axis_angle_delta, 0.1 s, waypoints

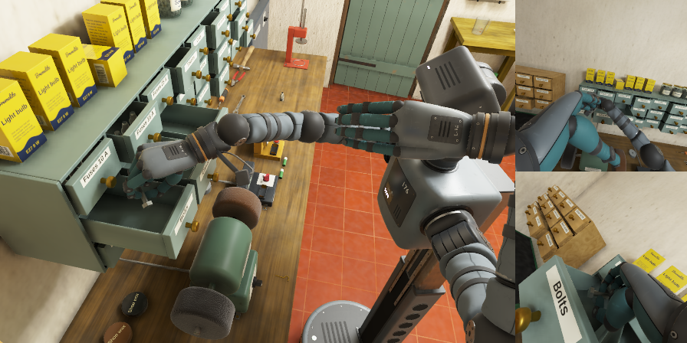R 692 87 1373, 63 11 -77, 65 47 59, 1, tips 18 34 106, 19 55 108, 7 44 66, -10 42 59, -22 41 53. L 287 105 1554, 31 -76 -57, -93 -14 -33, 96, tips 15 12 123, 21 -106 124, 4 -106 125, -13 -107 122, -28 -104 102. Camera 511 535 1868, -7 -71 -70, -100 7 3

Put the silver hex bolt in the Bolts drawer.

right position: 0.6 0.2 -1.7; rotation: -0.56 0.67 -0.48 3.0; gripper: 0.1; thumb: 0.0 0.1 -0.1; index: 0.0 -0.3 -0.2; middle: 0.0 0.0 0.1; ring: 0.0 0.1 -0.1; little: 0.1 0.0 0.0
left position: 0.0 0.0 0.0; rotation: 0.87 -0.49 -0.07 0.1
